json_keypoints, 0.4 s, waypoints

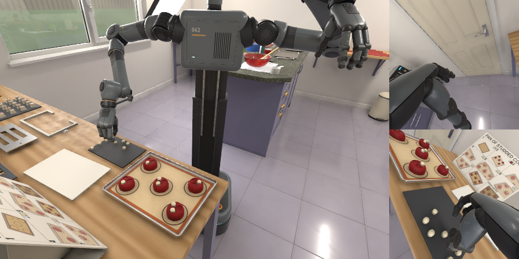R 381 -398 47, 1 2 -100, 100 9 1, 15, tips 17 25 107, 26 68 109, 6 43 74, -13 41 66. L 439 358 445, 0 -2 -100, -97 -24 1, 96, tips 17 13 122, 29 -106 123, 6 -107 125, -18 -107 121. Base. Camera 1081 56 572, -84 -11 -53, -14 99 2
{"right": {"points": [380.7, -399.7, 167.2, 364.3, -399.4, 47.0, 398.7, -396.3, 47.3], "thumb": [16.8, 24.7, 107.3], "index": [25.9, 68.0, 109.1], "middle": [5.6, 43.4, 74.4], "ring": [-13.1, 40.5, 66.4]}, "left": {"points": [439.4, 359.6, 565.3, 383.0, 343.6, 445.7, 495.5, 371.7, 445.1], "thumb": [16.9, 12.7, 122.0], "index": [29.1, -106.0, 123.5], "middle": [5.6, -106.9, 124.6], "ring": [-18.0, -107.0, 121.0]}, "base": [0.0, 0.0, 0.000]}

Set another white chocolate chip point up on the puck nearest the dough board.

{"right": {"points": [369.5, -406.1, 140.2, 352.8, -405.6, 20.1, 387.4, -405.6, 20.3], "thumb": [17.3, 25.6, 107.3], "index": [25.8, 66.6, 109.1], "middle": [5.6, 43.9, 74.1], "ring": [-13.2, 40.5, 66.5]}, "left": {"points": [439.9, 359.5, 565.2, 383.6, 343.5, 445.5, 496.1, 371.7, 445.0]}}
